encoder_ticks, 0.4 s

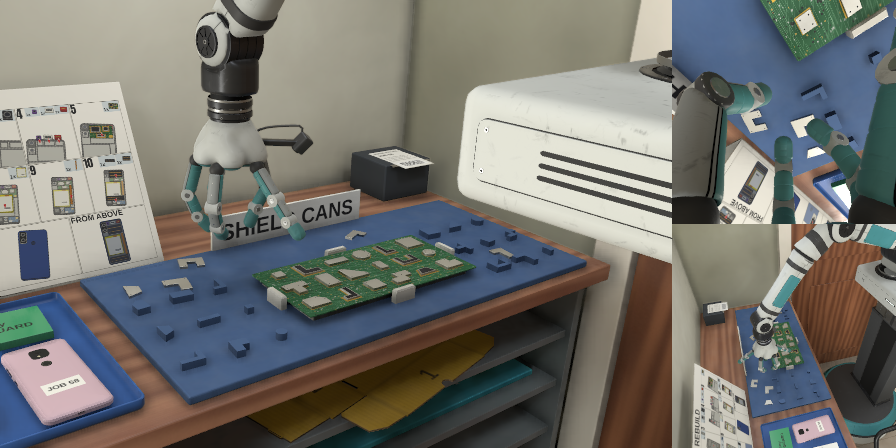R joints -4 59 83 0 38 -81, 661 44 98, 0 0 -100, 9 100 0, 44, tips 0 -30 147, 111 -36 131, 18 24 147, -18 24 147, -113 -37 129. Torso joints 888. Base. Camera -129 623 474, 66 -66 -36, -69 -72 5
2001,2714,2998,2049,2482,1128,44,0,-30,147,111,-36,131,18,24,147,-18,24,147,-113,-37,129,888,0,0,2048

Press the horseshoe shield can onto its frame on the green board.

1985,2880,2726,2048,2585,1359,44,0,-30,147,113,-37,128,17,24,146,-17,24,147,-112,-37,129,888,0,0,2048
